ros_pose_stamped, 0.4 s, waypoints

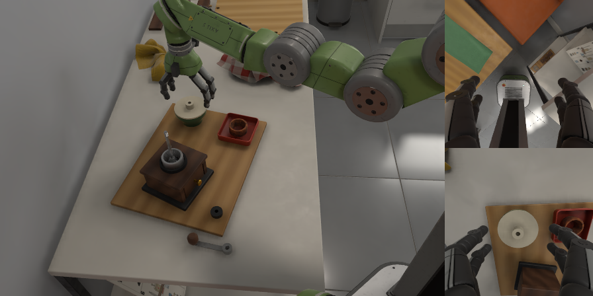R 268 -754 108, 0 0 -100, -54 84 0, 102, tips 18 -59 147, 18 59 147, -18 59 147, -18 -59 147. L 512 -57 146, 0 0 -100, 0 -100 0, 126, tips 18 74 147, 18 -74 147, -18 -74 147, -18 74 147. Base. Camera 644 -6 832, -35 -56 -76, -80 59 -7
right_pose: {position: {x: 0.2683, y: -0.7543, z: 0.1079}, orientation: {x: 0.283, y: -0.959, z: -0.001, w: 0.000}}
right_gripper: {position: 0.1025}
right_thumb: {thumb_x: 0.0184, thumb_y: -0.0595, thumb_z: 0.1468}
right_index: {index_x: 0.0184, index_y: 0.0590, index_z: 0.1468}
right_middle: {middle_x: -0.0184, middle_y: 0.0590, middle_z: 0.1468}
right_ring: {ring_x: -0.0184, ring_y: -0.0590, ring_z: 0.1469}
left_pose: {position: {x: 0.5124, y: -0.0568, z: 0.1464}, orientation: {x: 1.000, y: 0.001, z: 0.000, w: 0.000}}
left_gripper: {position: 0.1261}
left_thumb: {thumb_x: 0.0184, thumb_y: 0.0740, thumb_z: 0.1466}
left_index: {index_x: 0.0184, index_y: -0.0741, index_z: 0.1465}
left_middle: {middle_x: -0.0184, middle_y: -0.0741, middle_z: 0.1465}
left_ring: {ring_x: -0.0184, ring_y: 0.0741, ring_z: 0.1465}
base: {forward: 0.0000, left: 0.0000, turn_left: 0.000}

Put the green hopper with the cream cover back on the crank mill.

right_pose: {position: {x: 0.2699, y: -0.7562, z: 0.0837}, orientation: {x: 0.281, y: -0.960, z: 0.000, w: 0.001}}
right_gripper: {position: 0.1029}
right_thumb: {thumb_x: 0.0185, thumb_y: -0.0599, thumb_z: 0.1465}
right_index: {index_x: 0.0184, index_y: 0.0594, index_z: 0.1468}
right_middle: {middle_x: -0.0184, middle_y: 0.0593, middle_z: 0.1467}
right_ring: {ring_x: -0.0184, ring_y: -0.0594, ring_z: 0.1469}
left_pose: {position: {x: 0.5123, y: -0.0572, z: 0.1465}, orientation: {x: 1.000, y: 0.001, z: 0.000, w: 0.001}}
